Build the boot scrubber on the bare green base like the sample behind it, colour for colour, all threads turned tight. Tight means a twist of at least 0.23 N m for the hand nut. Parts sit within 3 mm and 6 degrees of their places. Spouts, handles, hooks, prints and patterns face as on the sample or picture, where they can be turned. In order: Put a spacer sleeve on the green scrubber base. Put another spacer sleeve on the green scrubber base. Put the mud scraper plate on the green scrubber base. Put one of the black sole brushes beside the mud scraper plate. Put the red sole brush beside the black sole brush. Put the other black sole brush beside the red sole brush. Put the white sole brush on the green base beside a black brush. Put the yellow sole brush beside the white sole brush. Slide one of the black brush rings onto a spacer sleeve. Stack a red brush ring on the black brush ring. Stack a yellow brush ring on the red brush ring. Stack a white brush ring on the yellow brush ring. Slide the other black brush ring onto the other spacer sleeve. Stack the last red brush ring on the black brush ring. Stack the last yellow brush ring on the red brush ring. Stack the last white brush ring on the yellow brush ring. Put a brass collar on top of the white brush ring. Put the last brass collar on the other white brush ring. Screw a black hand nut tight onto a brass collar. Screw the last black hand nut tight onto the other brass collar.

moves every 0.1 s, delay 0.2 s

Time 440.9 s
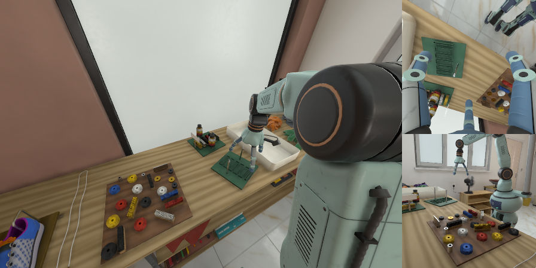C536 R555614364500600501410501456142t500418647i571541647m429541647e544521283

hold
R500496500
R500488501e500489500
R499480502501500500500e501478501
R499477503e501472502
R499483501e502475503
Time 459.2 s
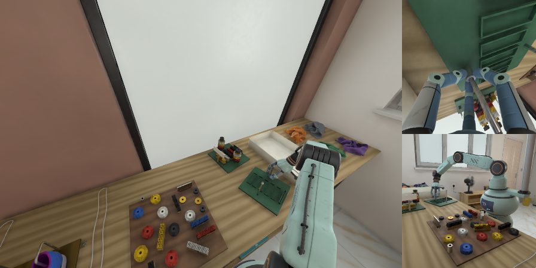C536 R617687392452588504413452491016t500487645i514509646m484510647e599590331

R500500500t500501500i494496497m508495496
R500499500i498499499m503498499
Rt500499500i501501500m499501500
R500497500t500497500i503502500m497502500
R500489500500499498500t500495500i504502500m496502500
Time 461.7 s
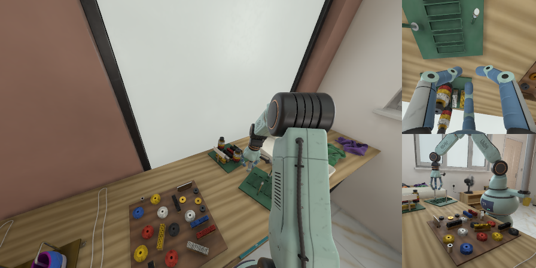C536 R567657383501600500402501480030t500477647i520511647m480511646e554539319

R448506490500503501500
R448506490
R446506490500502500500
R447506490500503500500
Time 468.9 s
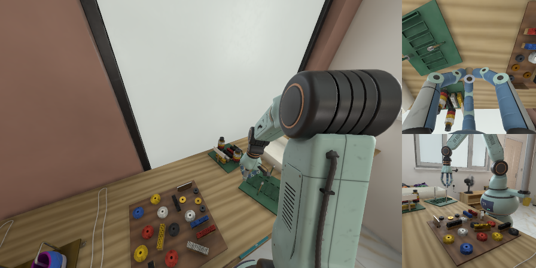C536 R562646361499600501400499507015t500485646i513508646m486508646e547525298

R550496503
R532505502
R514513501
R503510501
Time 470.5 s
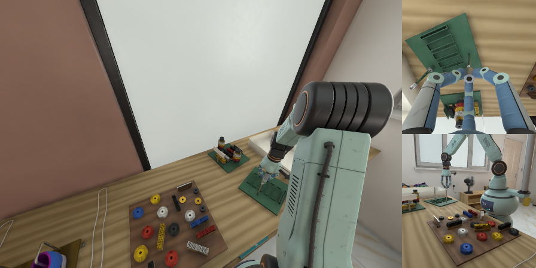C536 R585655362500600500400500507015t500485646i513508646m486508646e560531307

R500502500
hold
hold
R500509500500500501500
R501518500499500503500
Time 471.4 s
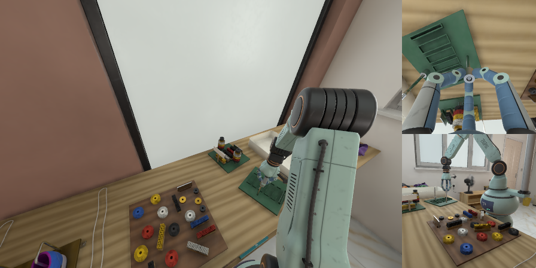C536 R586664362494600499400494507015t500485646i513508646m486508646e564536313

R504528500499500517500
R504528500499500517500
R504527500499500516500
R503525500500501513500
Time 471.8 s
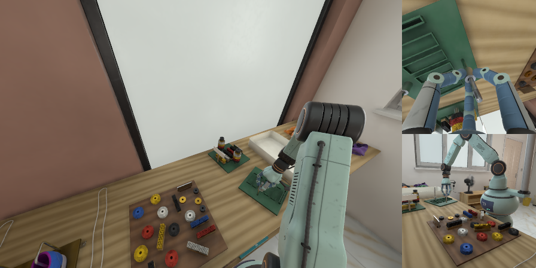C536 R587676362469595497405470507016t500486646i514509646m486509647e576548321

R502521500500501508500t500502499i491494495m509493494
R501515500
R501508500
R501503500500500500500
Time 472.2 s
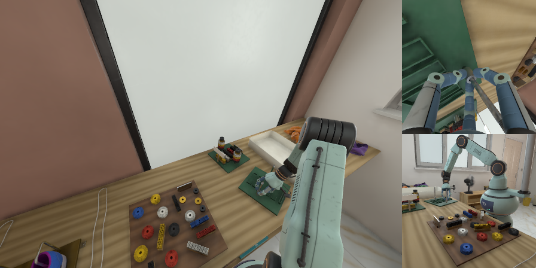C536 R587686362452588496412452508016t500487645i514509647m486510647e586561326

hold
Rt500501500i490495495
Ri493496496m507494496
R500500500t500501500i498499499m502498499
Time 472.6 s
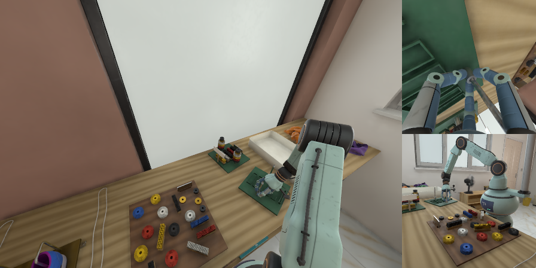C536 R587688363452587496413452508016t500487645i514509646m485510647e587562327

R500499500t500499500i501500500m499500500
Rt500497500i503501500m497502500
R500497500t500496500i503502500m497502500
R500490500500500498500
R499482500500500496500t500497501i502501500m499500500
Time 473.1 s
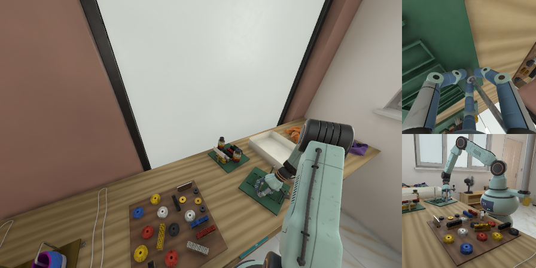C536 R587688362452587496413452508019t500486645i516510647m484511647e586562327

R498476500501500491500t500497501
R497474499501500486500t500496501
R496472499501499484500t500497501
R496471500501499483500m500499500
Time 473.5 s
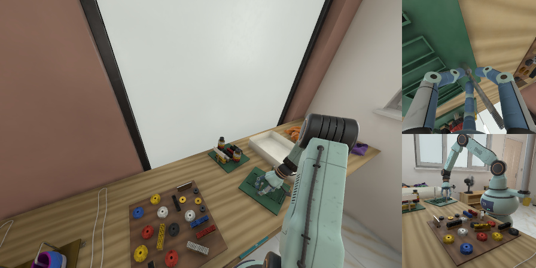C536 R587681362458591497409459508025t500482646i518511647m482512647e582555324

R497473500501500482500
R497472500501500483500t500499500
R497469500501500485500
R497468500500500488500
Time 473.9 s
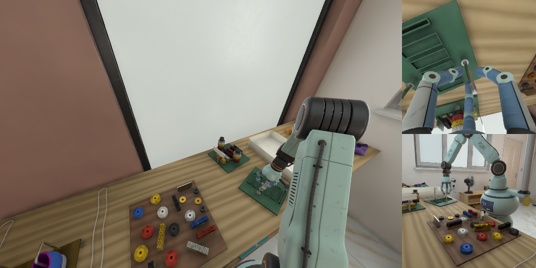C536 R586669362483599499402483507027t500479646i519511647m481511647e569540316

R498473500500500493500
R500480500
R501490501
R500497501
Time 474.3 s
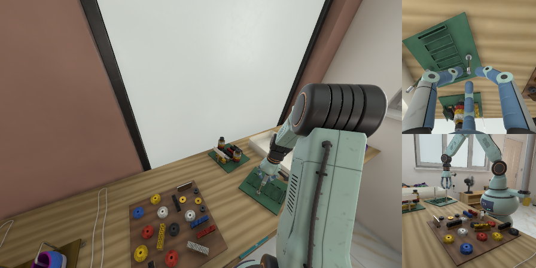C536 R586656362500600500400500507028t500478646i519511647m481511647e560532308

hold
hold
B499500500
B490498500
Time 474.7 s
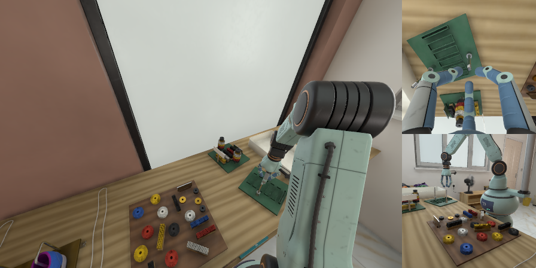C536 R586653362500600500400500507028t500478646i519511647m481511647e559531306

B476495499
B462492499
B455491499
B458491499
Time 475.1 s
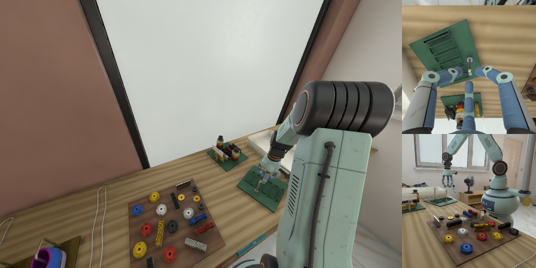C536 R586654362501600500400501507028t500478646i519511647m481511647e559530307

B471494499
B488497499
hold
hold
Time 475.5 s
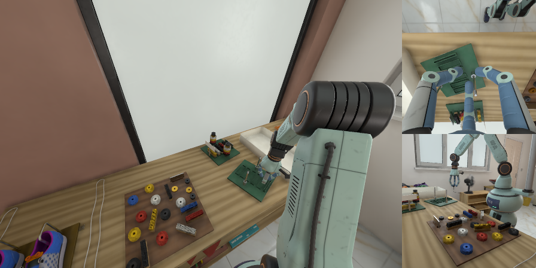C535 R585653363500600501400500507028t500478646i519511647m481511647e558531308

hold
hold
hold
R500500500
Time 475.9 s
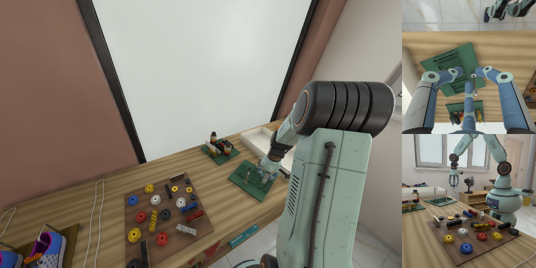C536 R586654362500600500400500507028t500478646i519511647m481511647e559531306

hold
hold
R494494501i500499500m501499499
R486489503t500503499i495497498m505497498
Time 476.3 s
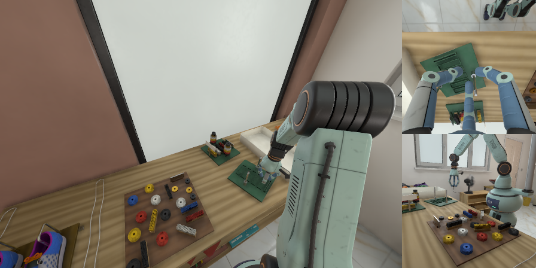C536 R586654362500600500400500507028t500478646i519511647m481511647e559531306

R471492507t500502500i499499500m501499500
R458499511t500502499i496498498m504498498
R450505513t500499501i501500501m499500501
R448507513t500500501m499501501
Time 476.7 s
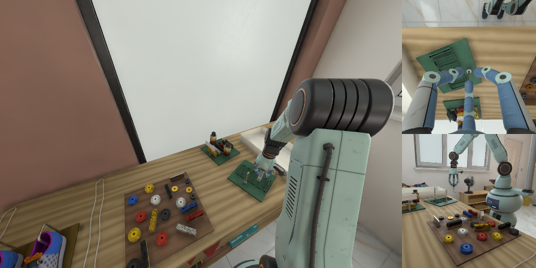C536 R577651365500600500400500507023t500480646i516510646m484509646e556529305

R449507512m498501501
R448508512
R448508513
R448508513
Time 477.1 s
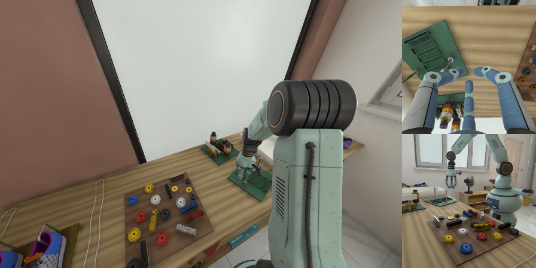C536 R554653370501600500400501507024t500480647i517510647m483510647e547530308

R449509512500499500500
R449508513
R449508513
R450508512
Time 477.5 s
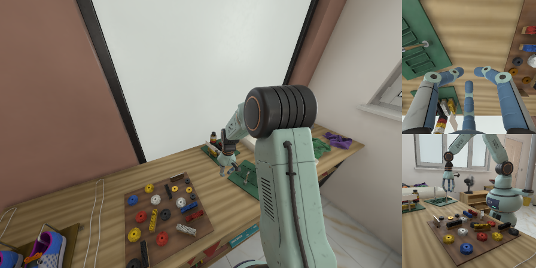C536 R531657375501600500400501506024t500480647i517510647m483510647e538534313

R449509512
R448509513
R449508513
R450508512
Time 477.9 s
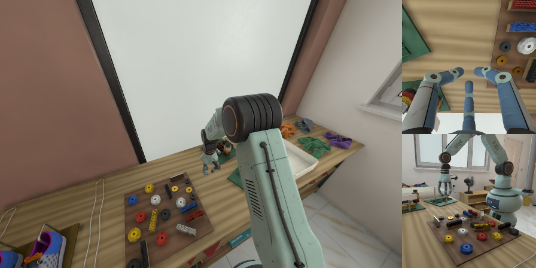C536 R509661381501600500400501506024t500480647i517510647m483510647e527540318

R449509512
R449509513
R448509513
R449509513
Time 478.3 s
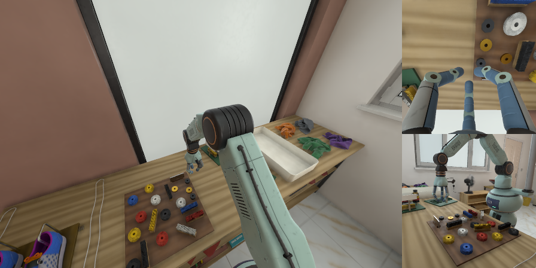C536 R486664387501600500400501506024t500480647i517510647m483510647e516549323

R452510512
R456511511
R471512507
R486513503
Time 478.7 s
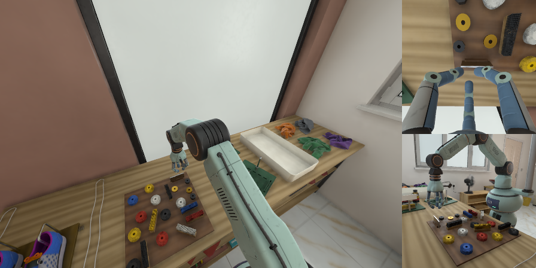C536 R465668392501600499400501506024t500480647i517510647m483510647e505562327

R495508501
hold
hold
R501500500500499500500
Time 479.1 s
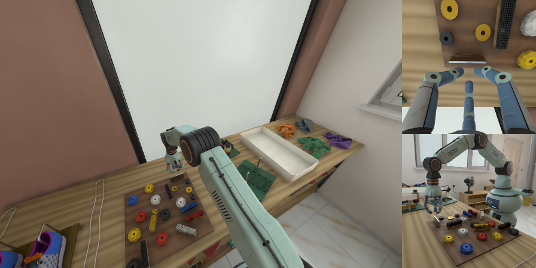C536 R458672393500600500400500506024t500480647i517510647m483510647e500570329

hold
hold
hold
R503507497500501500500
R506515493
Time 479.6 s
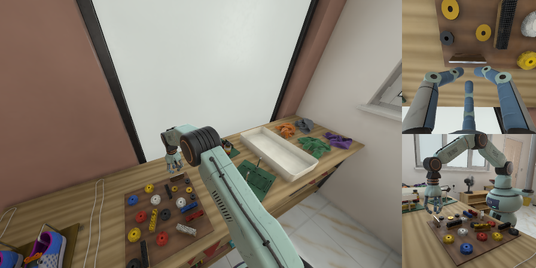C536 R459672393500600500400500505024t500480647i517510647m483510647e500570329

R507522492500501500500
R505524493t500501500i499499500m501500500
R503523496500501500500t500505498i494497498m505497498
R501517499t500505500i496498500m504498500
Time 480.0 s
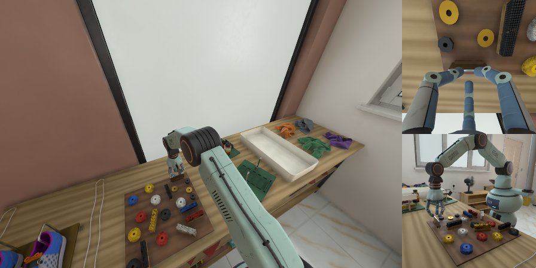C536 R461679391500600500400500507024t500480647i517510647m483510647e500570329

R501510500t500505500i496498500m504498500
Rt500503501i497498501m502498501
R500500500t500505500i496498500m503498500
Rt500505500i495497500m504497500
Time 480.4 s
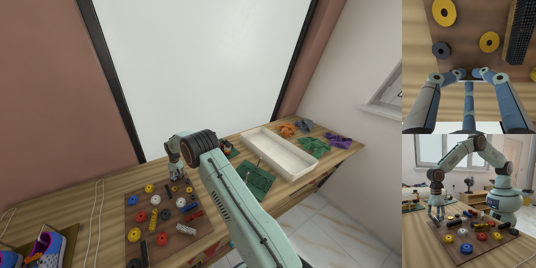C536 R461686390500600500400500507014t500485647i513507647m487508646e499574330

Rt500505500i495497500m504498500
Rt500505500i495497500m500500499
Rt500506499i499500499m500500499
Rt500503498i496498498m504497498
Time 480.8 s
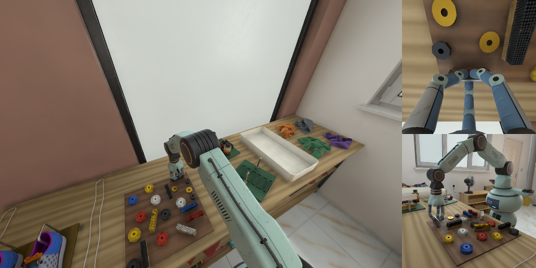C536 R461686390500600500400500507006t500490647i509505647m489507647e499574330

Rt500504497i493496496m510494496
Rt500506496i489493493m514492493
R500498500t500508495i489494493
R500489500m513493493
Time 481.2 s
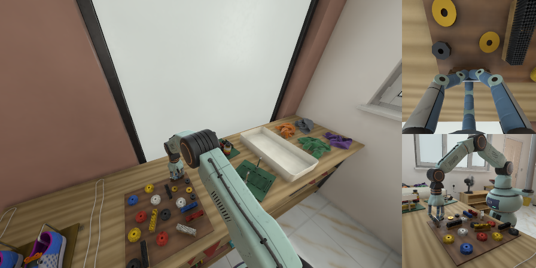C536 R461686390500600500400500507003t500492646i507503646m489506647e499574330

R502477500
R514466499500499500500
R528460497500498500500
R540466496500497500500
